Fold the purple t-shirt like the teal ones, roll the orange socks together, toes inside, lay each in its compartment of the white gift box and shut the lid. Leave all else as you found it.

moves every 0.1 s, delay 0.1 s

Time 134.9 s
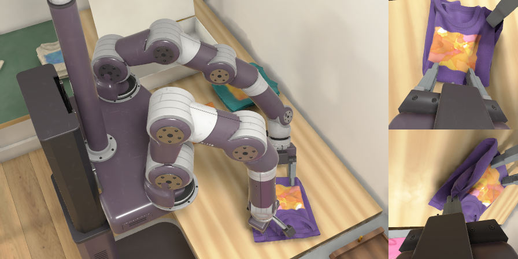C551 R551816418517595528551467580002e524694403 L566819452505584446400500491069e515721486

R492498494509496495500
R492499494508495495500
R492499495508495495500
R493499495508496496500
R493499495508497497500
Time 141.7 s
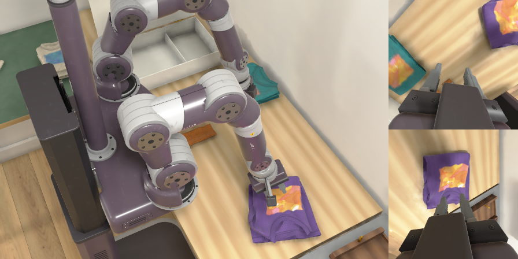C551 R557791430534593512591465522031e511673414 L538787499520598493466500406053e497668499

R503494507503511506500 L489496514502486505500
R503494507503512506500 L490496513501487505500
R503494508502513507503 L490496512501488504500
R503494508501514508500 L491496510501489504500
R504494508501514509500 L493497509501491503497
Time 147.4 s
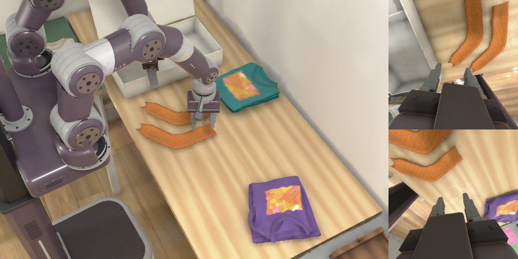C551 R505786490500600500600500507046e468678462 L464788541507600501500501400057e434667532

R502503521501482500500 L498505497500506501500
R502503521500482499503 L499506497501506500504
R502503521500482499500 L499506497501506500500
R502503521501482500503 L499506497500506501500
R501504520501482500500 L499506497500506501500
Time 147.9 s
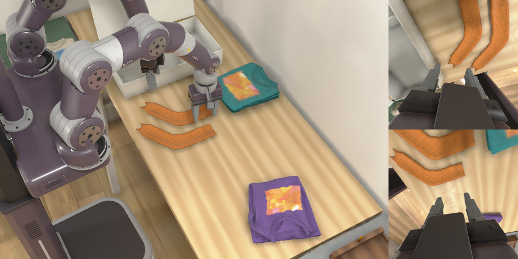C551 R507788500500600500593500536056e469681468 L464791540506600501490502400061e436669532

R501504520501482500500 L499507497500506501504
R501504518500482500500 L499507497500506500500
R501503517501483500505 L499507497501506500500
R500504515501484500500 L499508497501506501500
R500504514501485499500 L499508496500506501504
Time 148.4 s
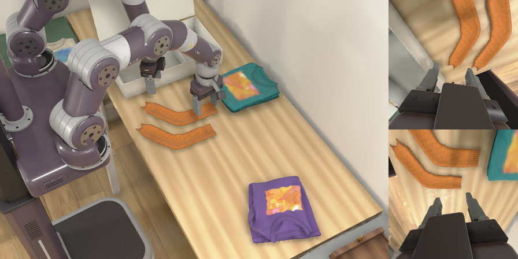C551 R507791510499600500577501564060e471687474 L464795538505600501479502402065e438672531

R499504512500485499500 L499508497500506500500
R500504511500484500503 L499508497500506500500
R499505511501484500500 L499508497500506501500
R499505511501484500500 L500507497500506501503
R499505511500483500500 L500507497500505500500
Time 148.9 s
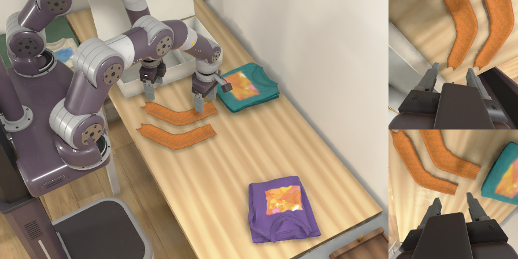C551 R507794517500600500555500584063e471691478 L464800537503600500469501405072e441676531

R499506511500482500503 L499508497500505500500
R499507510501482500500 L499508498501504500500
R499507510501482500500 L499508498501504501500
R499508510500482500500 L499507497500504501500
R499507510500482499504 L500507498500504500503
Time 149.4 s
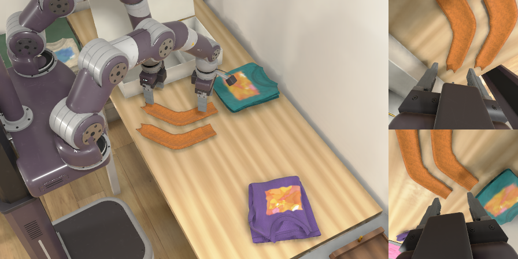C551 R507798523499600500524500597066e472696482 L464805536502600501461502408072e444680531

R499508509501483499500 L500507498500503500500
R499508509501483500500 L499507498500502500500
R498509508500484500500 L499507498500502500500
R499509508500485500500 L500508499
R499509507501486500500 L500509499500502501500
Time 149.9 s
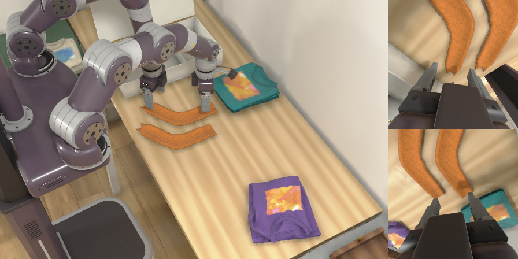C551 R507803528500600499493501600070e472702485 L464809535502600501456501410075e445684531

R499509506501487500503 L500510499
R498509505501488500500 L500510498500502500500
R499509505501489500500 L499510498
R499510503500491499500 L499510498500501500500
R499511502500494499500 L500511499500501500500
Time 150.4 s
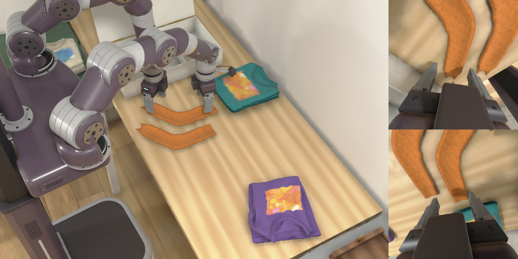C551 R507809531500600500469500595073e472709488 L464815535501600500453501411075e448690531

R499512502501495500500 L500510499500502500500
R498514501500495500500 L499510499
R498516500500496500500 L500508499500501500500
R499516500500497500500 L499507499
R500510500501498500500 L499504499
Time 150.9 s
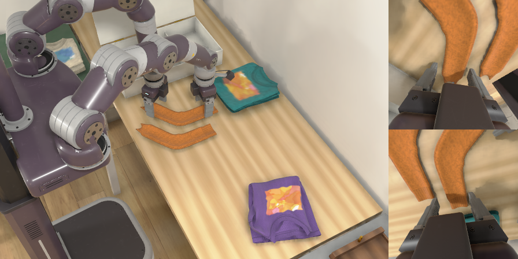C551 R506816532500600500462500593073e473714489 L465820534500600500452500413075e450695531

hold
hold
hold
L500499499
hold
hold
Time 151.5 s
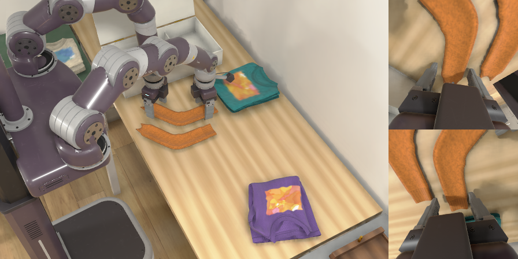C551 R506818532500600500461500592073e473717489 L465821534500600500452500413075e450696531

R499499499 L500499499
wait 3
R498501502 L500500500
R497503504500499500500 L500501500500501500500
R497506504500498500500 L500502500
R498507504500498499500 L499503500
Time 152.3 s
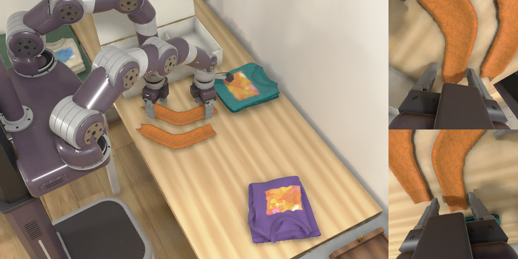C551 R506819533499600500461500592073e473718490 L465821534500600500451500413075e450696531

R499508502 L499503499
R499508500 L499502499
R499505499
hold
hold
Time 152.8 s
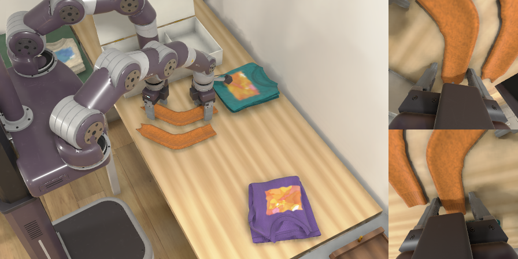C551 R506823534500600500459500591073e472722491 L465823534500600500451500413075e450697531

R499499500500500500493 L500499500500500500493
hold
hold
hold
R500499499500500500493 L499499499500500500493
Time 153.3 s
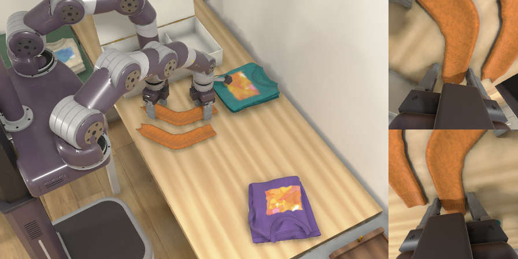C551 R505823534500600500459500591066e472722491 L465823534500600500451500413068e450698531

hold
hold
hold
R499498500500500500494 L499499500500500500494
hold
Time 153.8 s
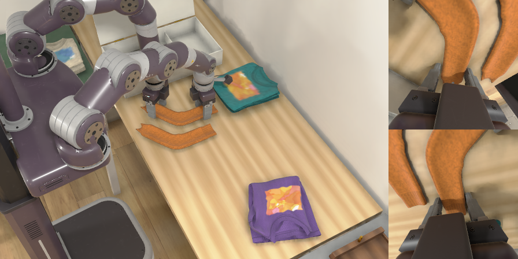C551 R506823534500600500459500591059e473722491 L465823534500600500451500413061e450697531

R499499499
L500499499
hold
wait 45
R499499500500500500493 L499499499500500500493
hold
